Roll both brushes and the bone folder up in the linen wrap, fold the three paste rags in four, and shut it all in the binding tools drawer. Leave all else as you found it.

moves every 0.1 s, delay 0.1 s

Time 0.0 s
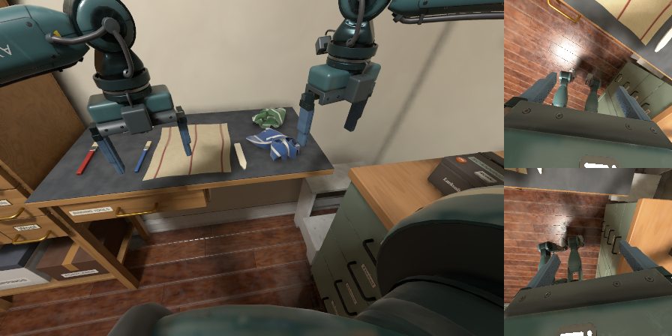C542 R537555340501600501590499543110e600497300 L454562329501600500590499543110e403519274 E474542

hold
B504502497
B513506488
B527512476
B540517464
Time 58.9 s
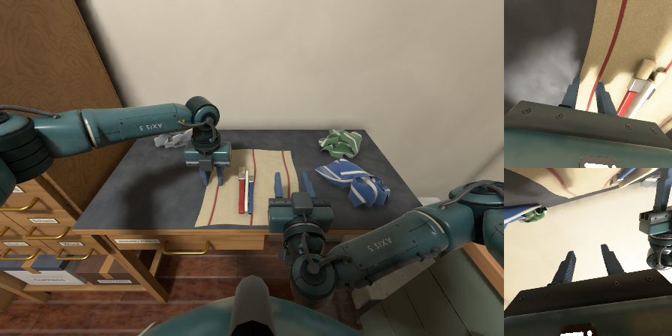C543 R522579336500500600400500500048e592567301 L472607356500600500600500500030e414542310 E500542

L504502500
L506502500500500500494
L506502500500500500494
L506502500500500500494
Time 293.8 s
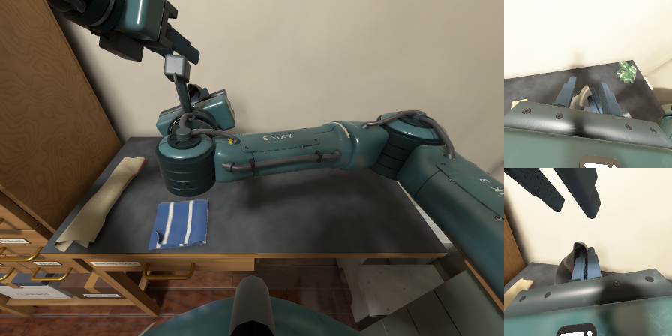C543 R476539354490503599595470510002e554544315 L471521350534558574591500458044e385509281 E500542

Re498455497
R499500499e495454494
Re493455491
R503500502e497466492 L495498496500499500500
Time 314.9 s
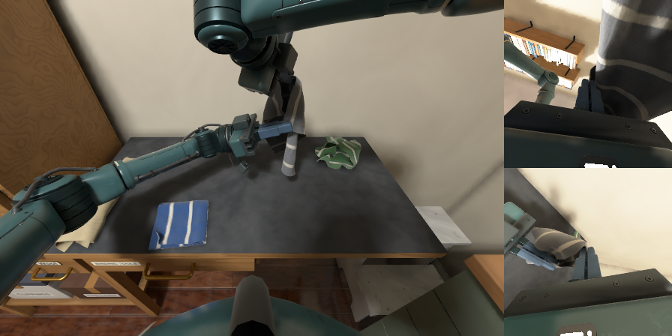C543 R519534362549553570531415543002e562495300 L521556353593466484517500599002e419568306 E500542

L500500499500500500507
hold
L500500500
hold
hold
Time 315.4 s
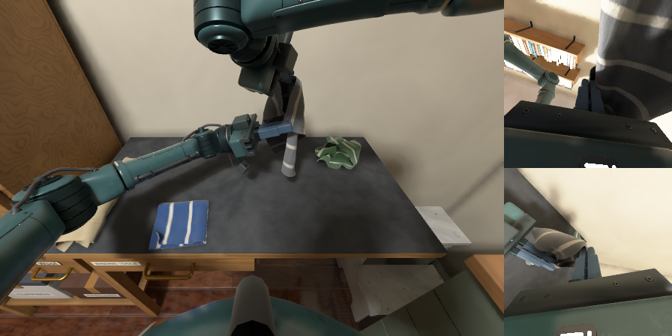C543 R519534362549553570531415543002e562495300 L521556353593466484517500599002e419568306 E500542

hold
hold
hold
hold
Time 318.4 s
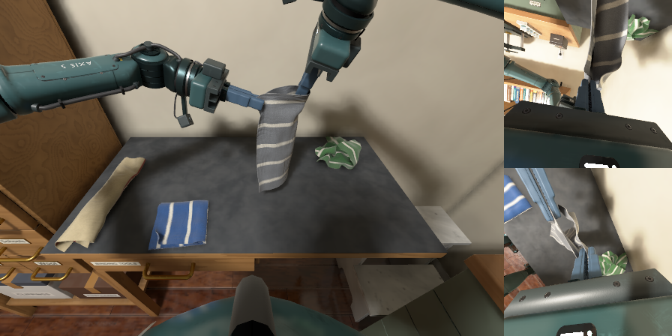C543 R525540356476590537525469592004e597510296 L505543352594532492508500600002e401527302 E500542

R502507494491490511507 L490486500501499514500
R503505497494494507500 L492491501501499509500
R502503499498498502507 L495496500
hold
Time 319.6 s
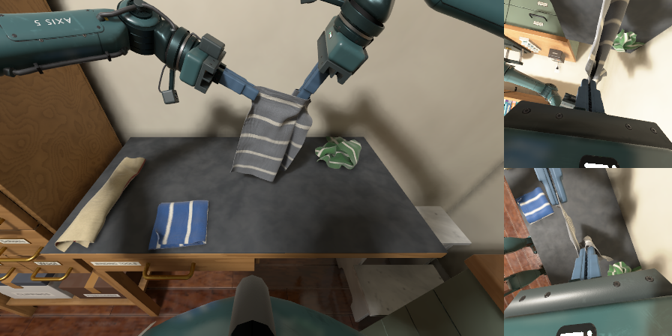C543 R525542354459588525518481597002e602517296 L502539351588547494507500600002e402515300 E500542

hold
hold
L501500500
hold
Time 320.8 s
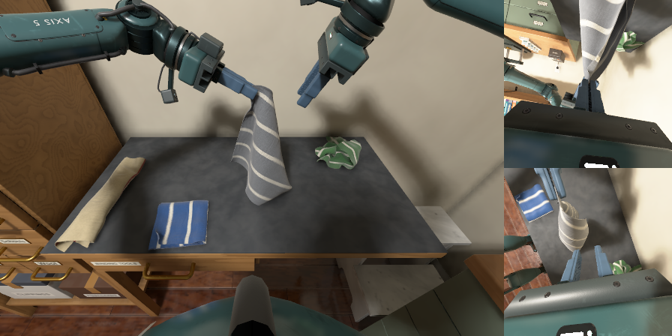C543 R525542354461589524517481597026e602517296 L502538352588547494507500600002e402515300 E500542

R508493500497496507500 L487485498500499508500
R511491500496495508500 L484480498501498510500
R510491500495495508500 L484482498501498510500
R510492500495495508500 L484483499500498510500
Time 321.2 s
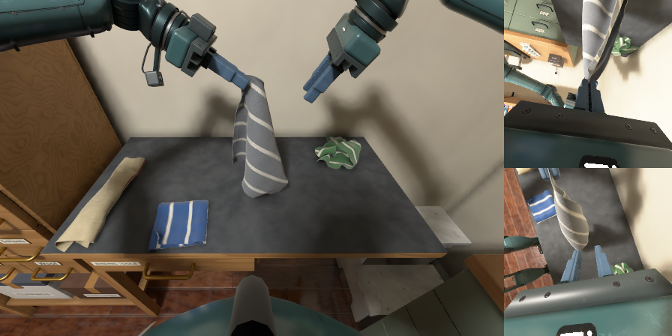C543 R529540354452586518513487598026e604519295 L497533351583556496505500600002e402510297 E500542

R508495500496495509500 L484482499500499509500
R501505497497496512500 L485484498500499508500e503482491
R493518494498497516500 L485485497500499507500
R489525492499498518500e518527489 L486485496500499506500
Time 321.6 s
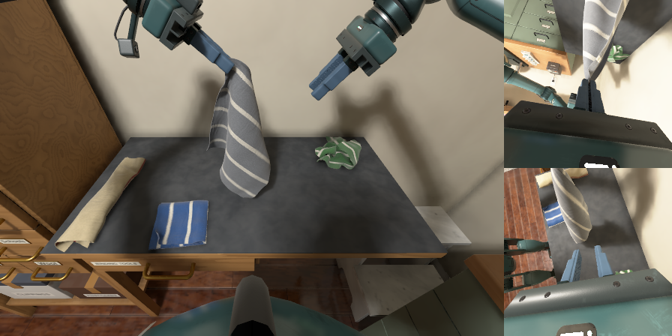C543 R530540353438578510508494599026e607524294 L490526350575566498503500600002e403503294 E500542

R489526493499498518500 L486486497500499506500
R489525493499498518500 L486486497500499506500
R489525492499498518500 L486486497500499506500
R490525492499498518500 L486486497500499506500
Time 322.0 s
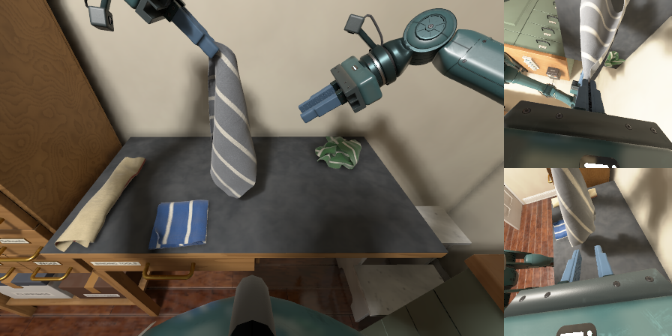C543 R526550350420559507507497600026e613536290 L484519348569572499502500600002e403498290 E500542

R489525492499498518500 L486485496500499506500
R489525492499498518500 L486485496500499505500
R491523493499498517500 L487486497500499505500
R495514495499499511500e501515495 L491492498
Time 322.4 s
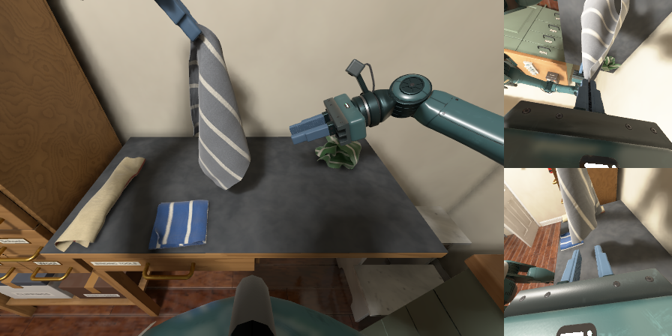C543 R521561347407537504504499600026e616549286 L478513347563577500500500600002e404494288 E500542

Re501505497 L497497499500500502500
L499500500
hold
hold
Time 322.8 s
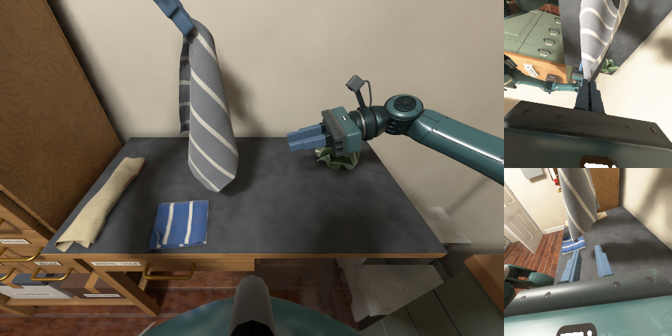C543 R521563347405531503504500600026e616554285 L477512347561579500500500600002e404493287 E500542

hold
hold
hold
hold
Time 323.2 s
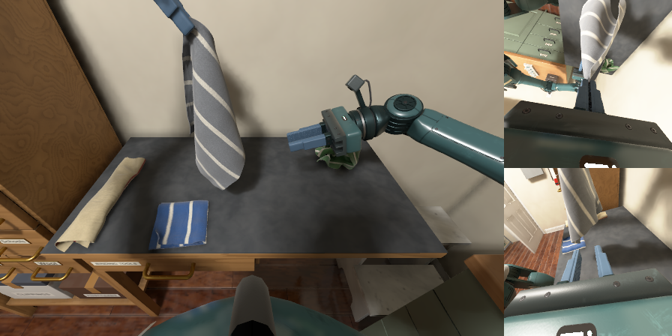C543 R521563347405531503504500600026e616554285 L477512347561579500500500600002e404493287 E500542

hold
hold
hold
hold
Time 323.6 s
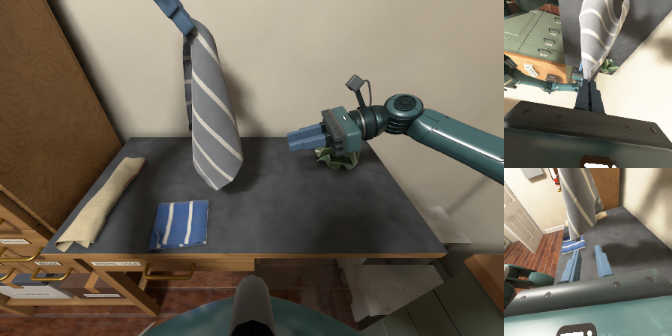C543 R520563347405531503504500600026e616554285 L477512347561579500500500600002e404493287 E500542

hold
hold
hold
hold
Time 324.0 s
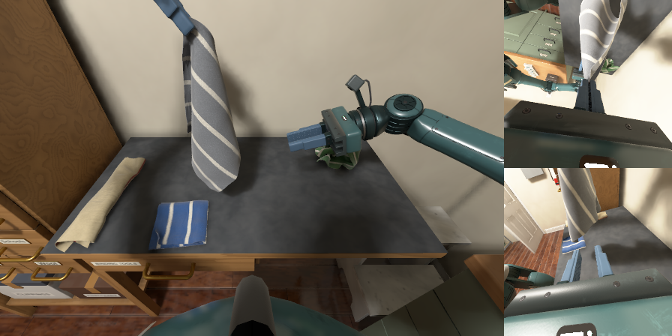C543 R520563347405531503503500600026e616554285 L477512347561579500500500600002e404493287 E500542

hold
hold
hold
hold
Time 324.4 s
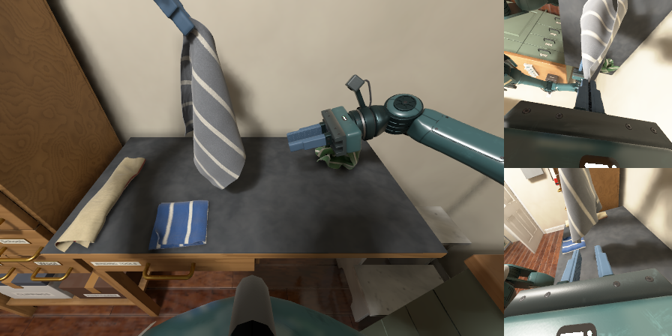C543 R520563347405531503503500600026e616554285 L477512347561579500500500600002e404493287 E500542

hold
hold
hold
hold
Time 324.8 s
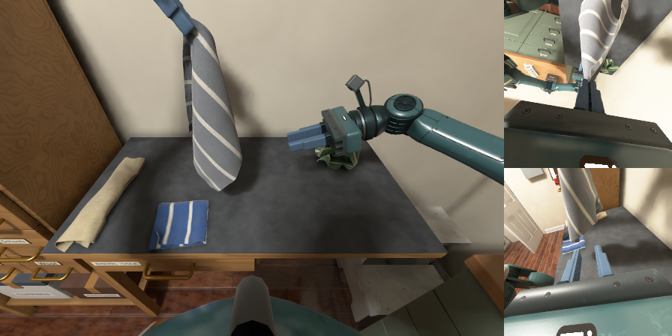C543 R520563347405531503503500600026e616554285 L477512347561579500500500600002e404493287 E500542

hold
hold
hold
hold
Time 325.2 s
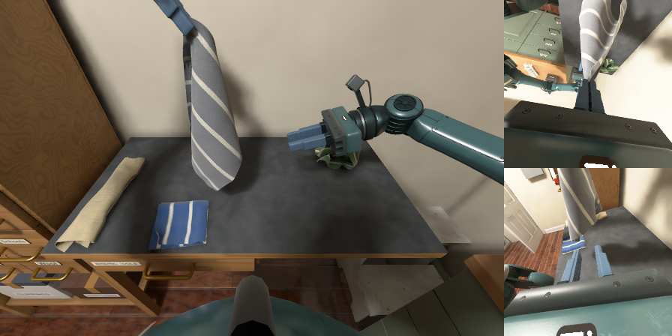C543 R520563347405531503504500600026e616554285 L477512347561579500500500600002e404493287 E500542

hold
hold
hold
hold
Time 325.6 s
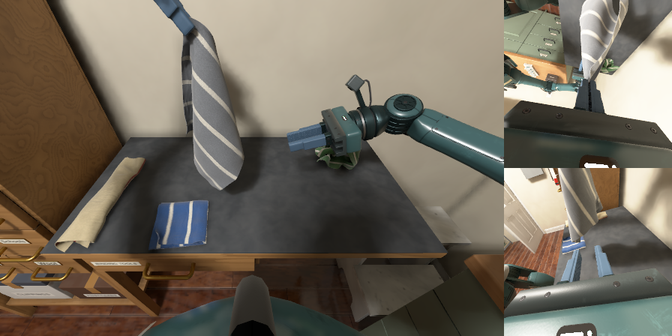C543 R521563347405531503504500600026e616554285 L477512347561579500500500600002e404493287 E500542

hold
hold
hold
hold
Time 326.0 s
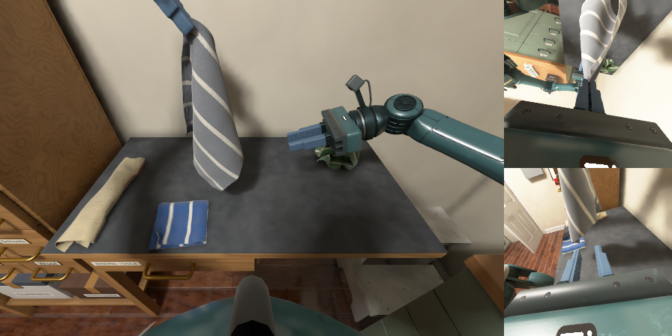C543 R521563347405531503504500600026e616554285 L477512347561579500500500600002e404493287 E500542

hold
hold
hold
hold
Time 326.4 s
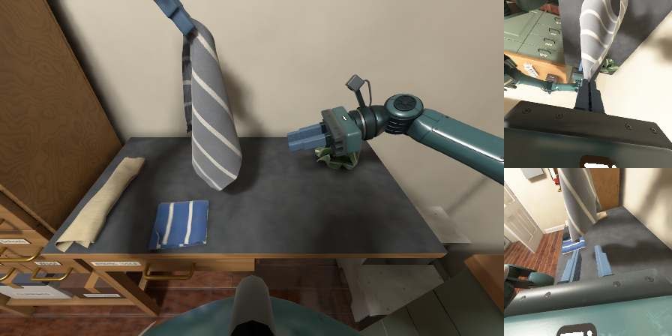C543 R520563347405531503504500600026e616554285 L477512347561579500500500600002e404493287 E500542

hold
hold
hold
hold
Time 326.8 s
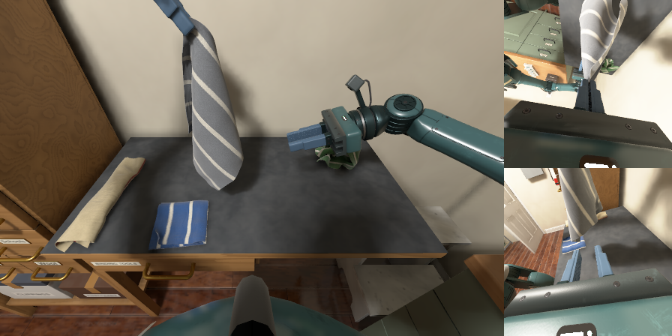C543 R520563347405531503504500600026e616554285 L477512347561579500500500600002e404493287 E500542

hold
hold
hold
hold
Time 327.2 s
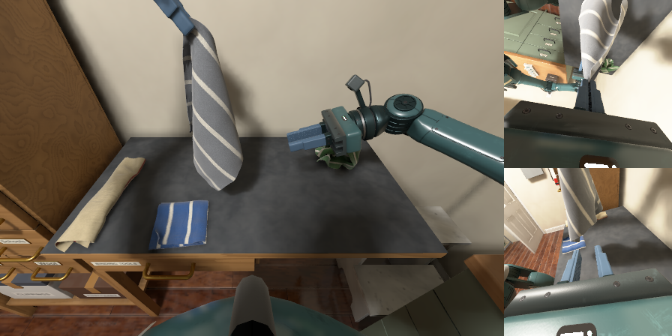C543 R520563347405531503504500600026e616554285 L477512347561579500500500600002e404493287 E500542

hold
hold
hold
hold
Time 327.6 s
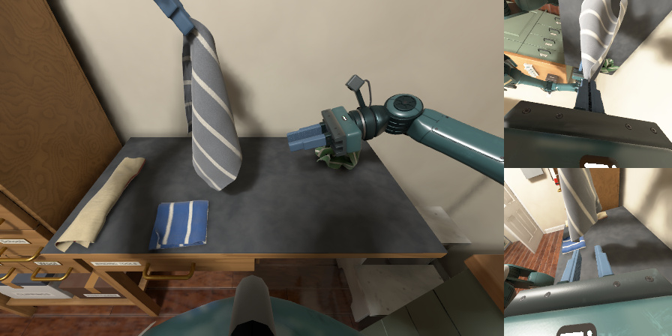C543 R520563347405531503504500600026e616554285 L477512347561579500500500600002e404493287 E500542

hold
hold
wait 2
L498501502506504503500
L495501503511507507500
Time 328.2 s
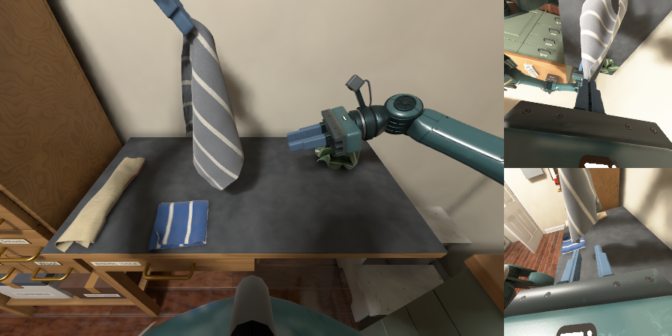C543 R520563347405531503504500600026e616554285 L477512347561579500500500600002e404493287 E500542

L494501504513508509500
L494501504513508509500
L494501504513509509500e502493494
L493500504513509509500
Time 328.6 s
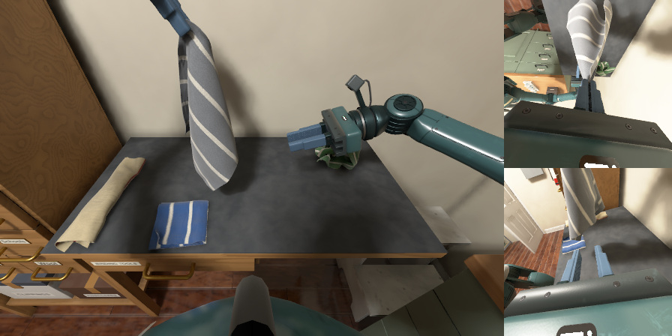C543 R520563347405531503503500600026e616554285 L475513348553585508511484598002e405491286 E500542

R500500500 L493500504513508509500
L494500505513508508500
L494500505514509508500
L494500505514509508500
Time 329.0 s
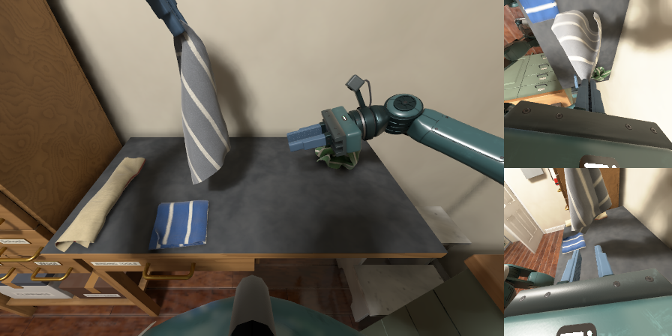C543 R520563347405531503503500600026e616554285 L472513350543588518526468591002e405489284 E500542

L494500504513509509500
L494500504513508509500
L494499505513508509500
L494499505513508508500
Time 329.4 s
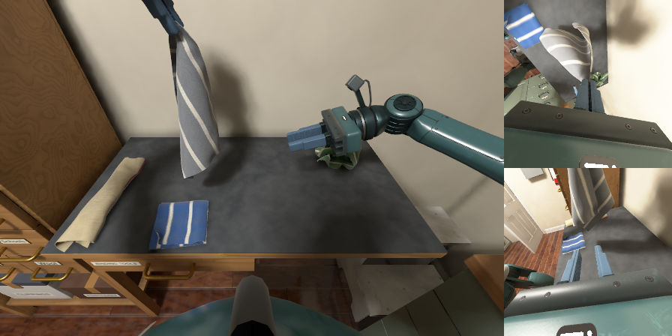C543 R520563347405531503503500600026e616554285 L469513352535588531542456579002e403488281 E500542

L495499504513509508500e495497492
L495500504513508509500
L495500504510506512500
L495501504507504516500
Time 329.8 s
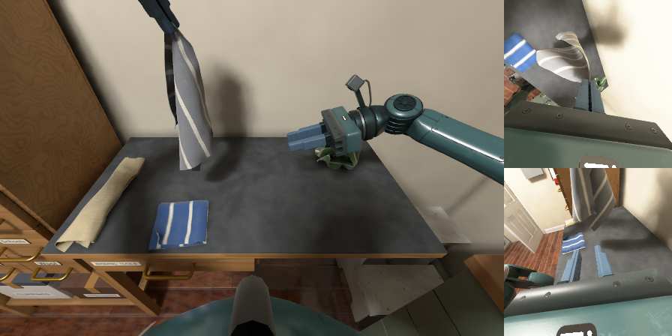C543 R520563347405531503503500600026e616554285 L467513354529585544557448564002e401487278 E500542

L495501504506503518500
L496501503506502518500
L495500503507502517500
L495500503507503517500
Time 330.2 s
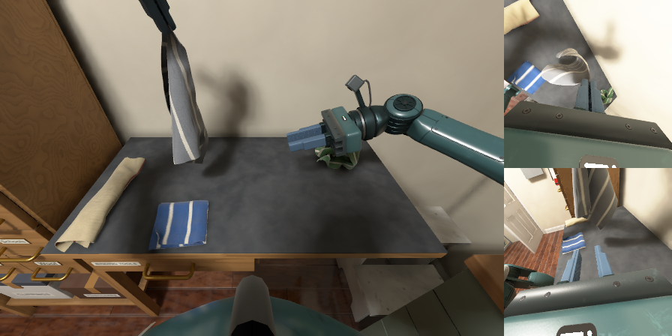C543 R520563347405531503503500600026e616554285 L465513355511585552571457556002e405484278 E500542

L495500503506503517500e514489495
L496500504506502517500
R500500500 L497500504506503517500
L496499503506503518500e510496502
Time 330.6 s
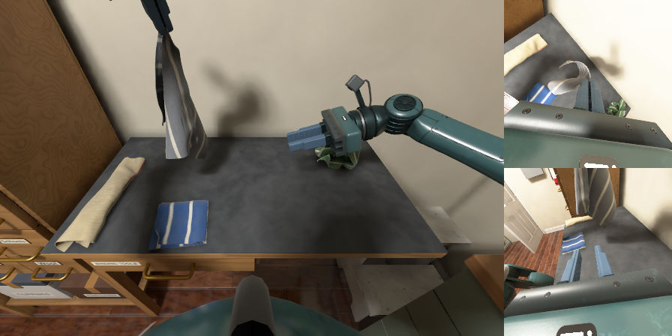C543 R520563347405531503503500600026e616554285 L463513357492580559582471550002e411479276 E500542

L495499503506503518500e507499504
L496499503507502517500e508498503
L497499503507502517500
L497498503506502516500e509497502
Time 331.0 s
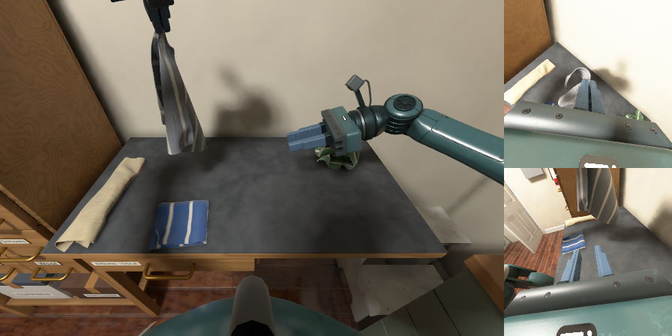C543 R520563347405531503504500600026e616554285 L461513358475570567589489545002e415478277 E500542

L498499502503502510500
L499500501501501504500
hold
hold
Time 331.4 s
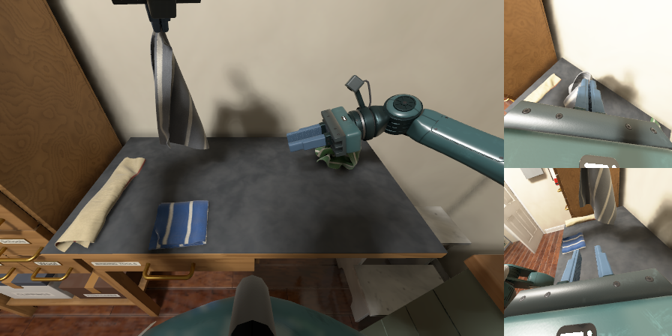C543 R520563347405531503503500600026e616554285 L461513359467562571591500542002e417478277 E500542

hold
hold
hold
hold
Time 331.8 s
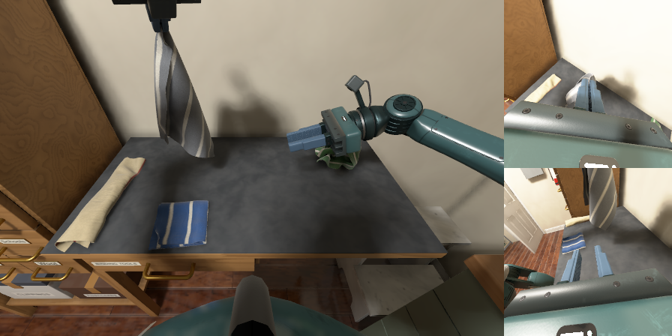C543 R520563347405531503503500600026e616554285 L461513359467561571591500542002e417478277 E500542

hold
hold
hold
hold
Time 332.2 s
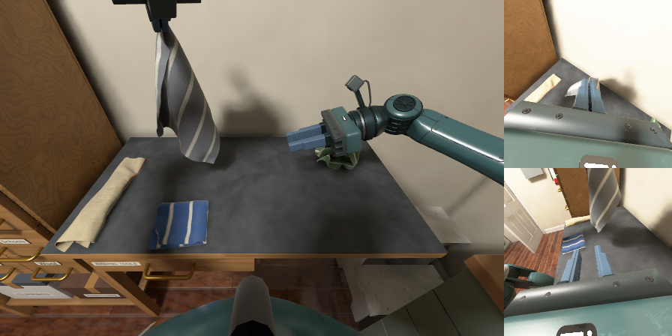C543 R520563347405531503503500600026e616554285 L461513359467562571591500542002e417478277 E500542

hold
hold
hold
hold
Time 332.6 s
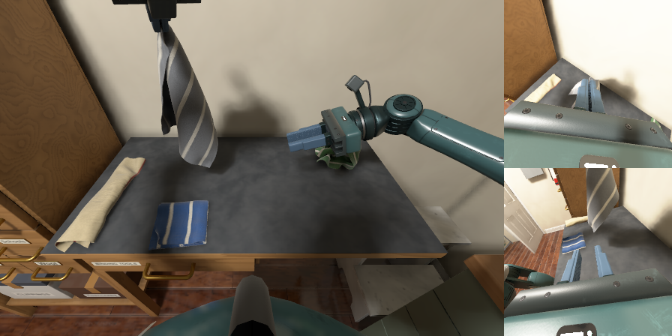C543 R520563347405531503504500600026e616554285 L461513359467562571591500542002e417478277 E500542

hold
hold
hold
hold
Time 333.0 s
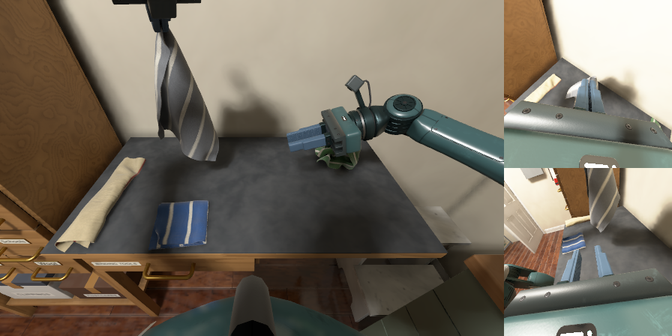C543 R520563347405531503504500600026e616554285 L461513359467562571591500542002e417478277 E500542

hold
hold
hold
hold
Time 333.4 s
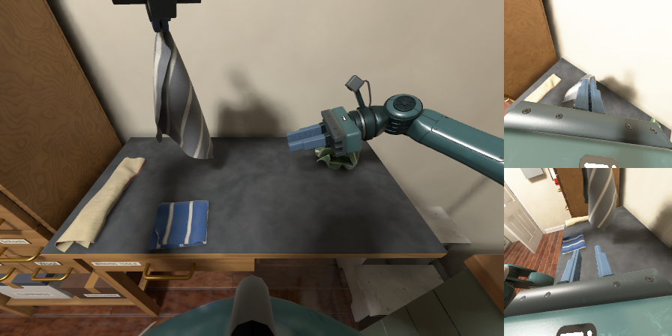C543 R520563347405531503504500600026e616554285 L461513359467562571591500542002e417478277 E500542

hold
hold
hold
hold
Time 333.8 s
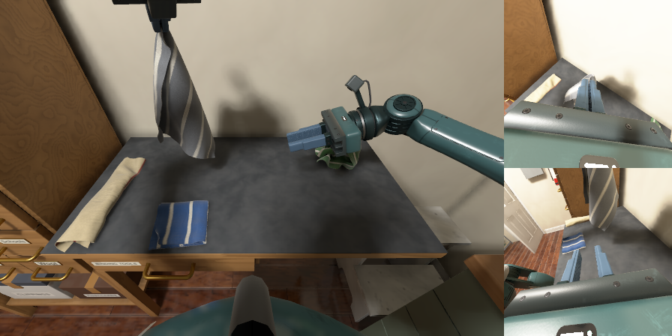C543 R520563347405531503504500600026e616554285 L461513359467562571591500542002e417478277 E500542

hold
hold
hold
hold
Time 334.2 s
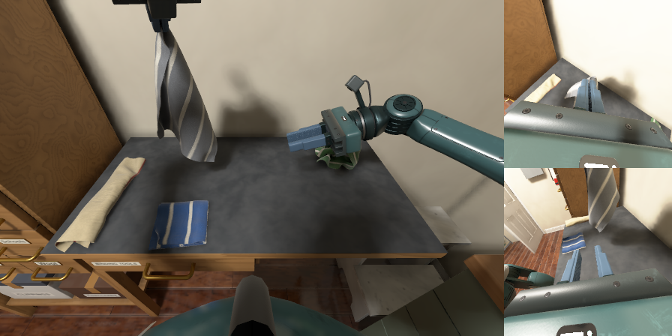C543 R520563347405531503504500600026e616554285 L461513359467562571591500542002e417478277 E500542

hold
hold
hold
hold
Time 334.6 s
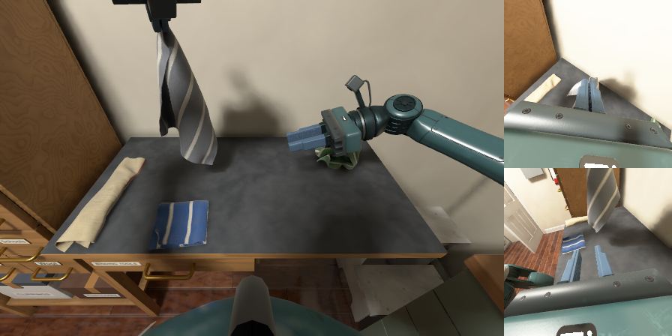C543 R520563347405531503504500600026e616554285 L461513359467562571591500542002e417478277 E500542

hold
hold
hold
hold
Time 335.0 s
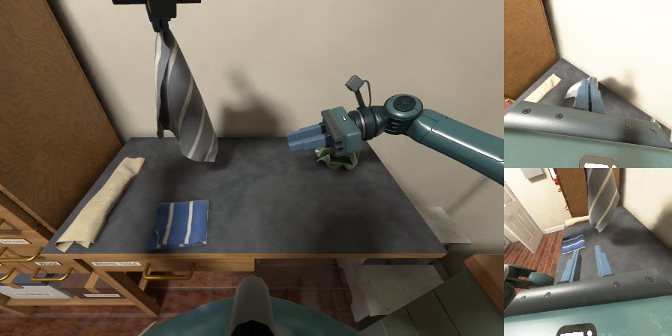C543 R520563347405531503504500600026e616554285 L461513359467562571591500542002e417478277 E500542

hold
hold
hold
hold
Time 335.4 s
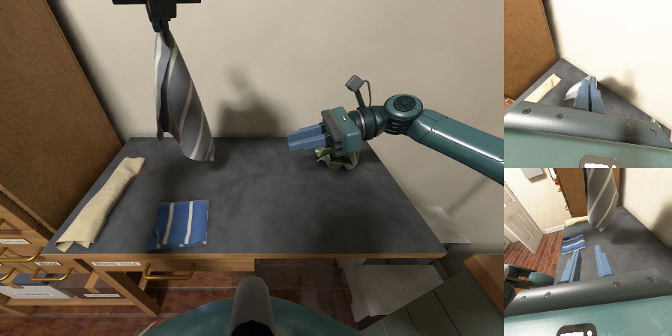C543 R520563347405531503504500600026e616554285 L461513359467562571591500542002e417478277 E500542

hold
hold
hold
hold
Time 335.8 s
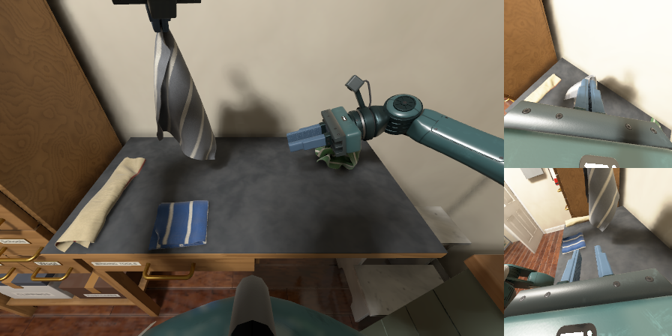C543 R520563347405531503504500600026e616554285 L461513359467562571591500542002e417478277 E500542

hold
hold
hold
hold
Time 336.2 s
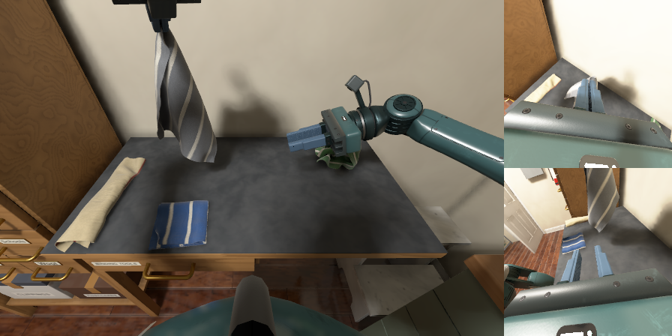C543 R520563347405531503504500600026e616554285 L461513359467562571591500542002e417478277 E500542

hold
hold
hold
hold
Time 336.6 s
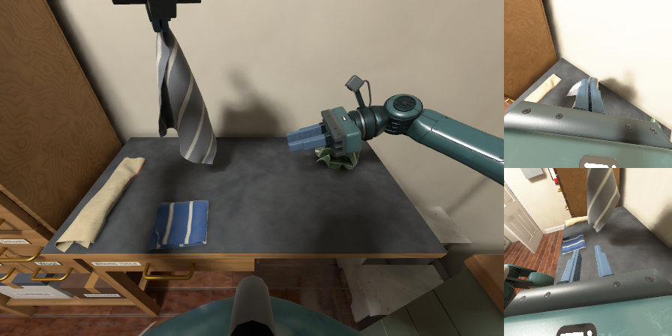C543 R520563347405531503504500600026e616554285 L461513359467562571591500542002e417478277 E500542

hold
hold
hold
hold
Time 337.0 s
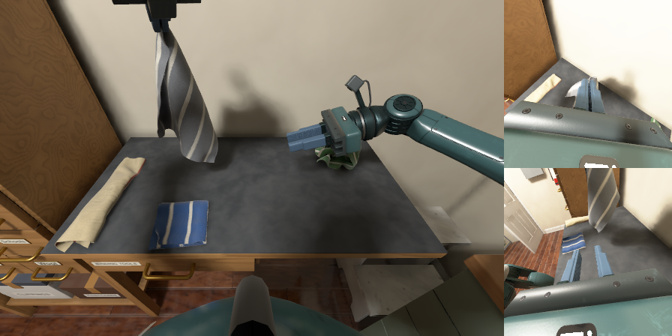C543 R520563347405531503504500600026e616554285 L461513359467562571591500542002e417478277 E500542

hold
hold
hold
hold
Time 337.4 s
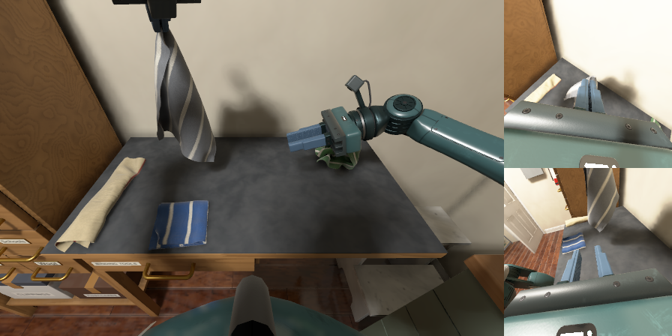C543 R520563347405531503504500600026e616554285 L461513359467562571591500542002e417478277 E500542

hold
hold
hold
hold
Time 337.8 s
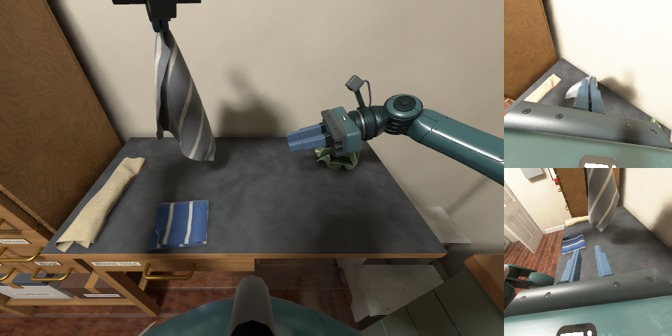C543 R520563347405531503504500600026e616554285 L461513359467562571591500542002e417478277 E500542

hold
hold
hold
hold
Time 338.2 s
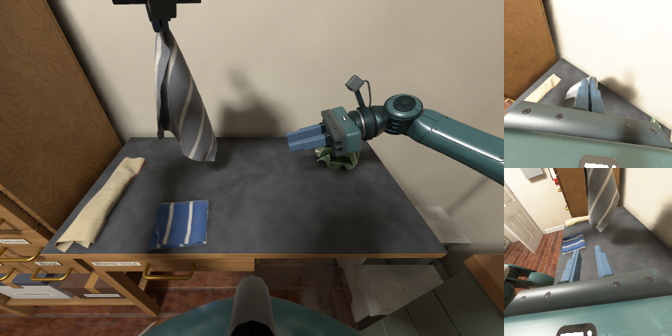C543 R520563347405531503504500600026e616554285 L461513359467562571591500542002e417478277 E500542

hold
hold
hold
hold
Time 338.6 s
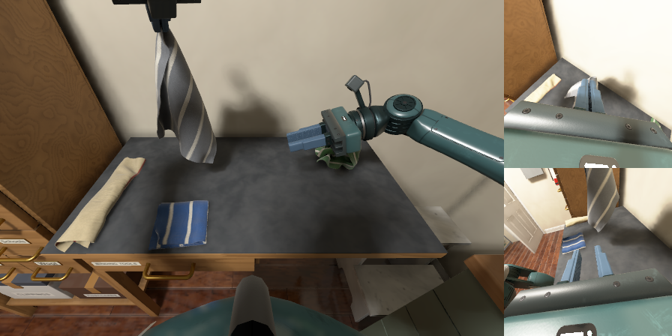C543 R520563347405531503504500600026e616554285 L461513359467562571591500542002e417478277 E500542

hold
hold
hold
hold
